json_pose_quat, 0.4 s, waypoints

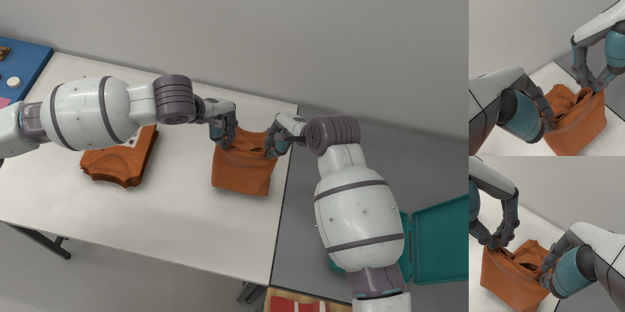R 781 -447 185, -18 24 -96, 98 17 -14, 0, tips 22 52 151, 31 70 155, 6 66 152. L 785 -320 190, -21 -21 -95, -94 31 13, 0, tips 23 -53 151, 30 -71 154, 6 -67 152. Base. Camera 311 -360 986, 48 1 -88, 15 -99 7
{"right": {"position": [0.781, -0.447, 0.185], "rotation": [0.146, -0.643, -0.751, -0.033], "gripper": 0.000, "thumb": [0.022, 0.052, 0.151], "index": [0.031, 0.070, 0.155], "middle": [0.006, 0.066, 0.152]}, "left": {"position": [0.785, -0.320, 0.190], "rotation": [0.149, 0.585, -0.797, 0.025], "gripper": 0.000, "thumb": [0.023, -0.053, 0.151], "index": [0.030, -0.071, 0.154], "middle": [0.006, -0.067, 0.152]}, "base": [0.000, 0.000, 0.000]}

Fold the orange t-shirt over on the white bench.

{"right": {"position": [0.824, -0.451, 0.160], "rotation": [0.144, -0.643, -0.751, -0.032], "thumb": [0.024, 0.070, 0.144], "index": [0.029, 0.053, 0.147], "middle": [0.006, 0.063, 0.150]}, "left": {"position": [0.828, -0.323, 0.165], "rotation": [0.149, 0.585, -0.797, 0.027], "thumb": [0.024, -0.070, 0.143], "index": [0.029, -0.055, 0.148], "middle": [0.006, -0.064, 0.151]}}
